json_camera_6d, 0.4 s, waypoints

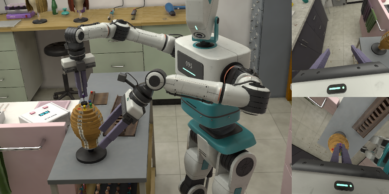R -266 -13 1629, 6 89 45, 90 -24 36, 10. L -138 127 1259, -66 70 27, -9 -44 90, 91. Base. Camera 994, -6 -89 -45
{"right": {"position": [-0.266, -0.013, 1.629], "rotation": [-0.430, -0.383, 0.818, 0.901, -0.239, 0.363], "gripper": 0.010}, "left": {"position": [-0.138, 0.127, 1.259], "rotation": [-0.747, -0.564, -0.353, -0.094, -0.436, 0.895], "gripper": 0.091}, "base": [0.000, 0.000, 0.000]}

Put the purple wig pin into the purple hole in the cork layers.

{"right": {"position": [-0.266, -0.005, 1.633], "rotation": [-0.424, -0.387, 0.819, 0.904, -0.239, 0.355], "gripper": 0.000}, "left": {"position": [-0.138, 0.127, 1.259], "rotation": [-0.748, -0.563, -0.353, -0.095, -0.436, 0.895], "gripper": 0.091}, "base": [0.000, 0.000, 0.000]}
